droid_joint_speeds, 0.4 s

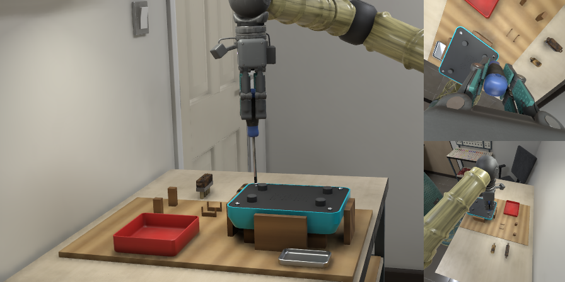R joints 114 33 89 102 -68 -97 -125, 677 -40 1106, 0 0 -100, 26 -97 0, 31. Torso joints 530. Base. Camera 394 1362 1339, 25 -95 -20, -97 -25 -4

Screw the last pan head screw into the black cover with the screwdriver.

[0.13, -0.01, -0.18, 0.01, 0.08, 0.12, 1.58, 1.00, 0.002, 0.000, 0.000, 0.000]
